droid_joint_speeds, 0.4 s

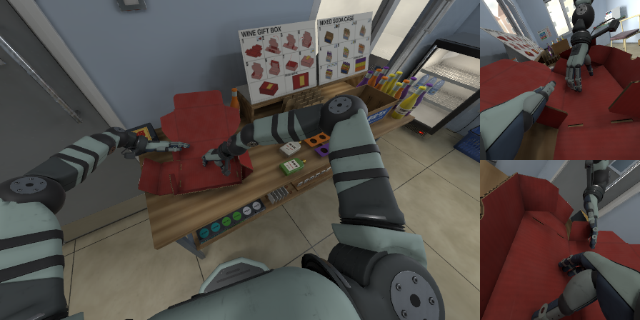R joints 110 24 51 99 21 3 -65, 534 -27 814, 4 3 -100, 64 77 5, 79, tips 12 -8 104, 18 83 105, 4 84 105, -10 83 102. L joints 98 24 47 49 3 -65 -70, 593 131 845, -34 -27 -90, -42 90 -11, 25, tips 46 -87 63, 22 -121 81, 4 -128 86, -15 -122 82. Torso joints 641. Base. Camera 125 -20 1367, 59 -18 -79, -28 -96 0

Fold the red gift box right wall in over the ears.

[0.00, 0.00, 0.00, 0.00, 0.00, 0.00, 0.00, 0.21, 0.002, 0.005, 0.000, 0.000, 0.000, 0.000, 0.000, 0.000, 0.000, 0.000, 0.000, 0.000, 0.01, 0.07, -0.01, 0.10, -0.07, -0.09, -0.07, 0.70, 0.000, 0.000, 0.000, 0.000, 0.000, 0.000, 0.000, 0.000, 0.000, 0.000, 0.000, 0.000, -0.001, 0.000, 0.000, 0.000]
